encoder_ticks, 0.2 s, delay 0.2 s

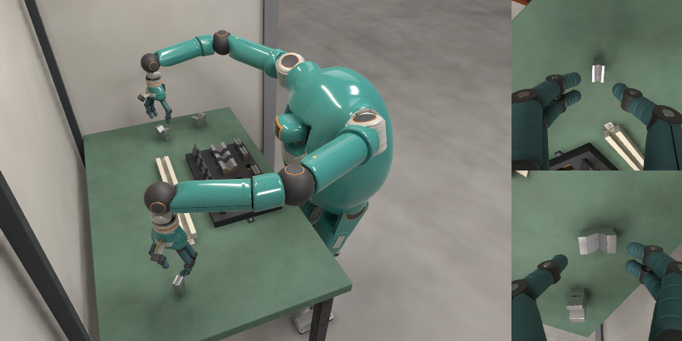R joints 82 81 -76 74 100 -84 68, 502 -482 108, 0 0 -100, 54 -84 0, 68, tips 0 -43 145, 12 42 147, -12 42 147. L joints 93 50 -77 51 -85 89 -17, 614 301 120, 1 1 -100, 80 -60 0, 36, tips 0 27 146, 12 -26 147, -12 -26 147. Torso joints 480. Base. Camera 649 959 926, -29 -73 -62, -93 37 -1
2977,2973,1187,2890,3187,1095,2821,68,0,-43,145,12,42,147,-12,42,147,3108,2616,1173,2626,1083,3064,1859,36,0,27,146,12,-26,147,-12,-26,147,480,0,0,2048

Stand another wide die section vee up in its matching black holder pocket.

2929,2950,1184,2881,3174,1148,2821,65,0,-42,145,12,41,147,-12,41,147,3108,2616,1173,2626,1083,3064,1859,36,0,27,146,12,-27,146,-12,-27,146,480,0,0,2048
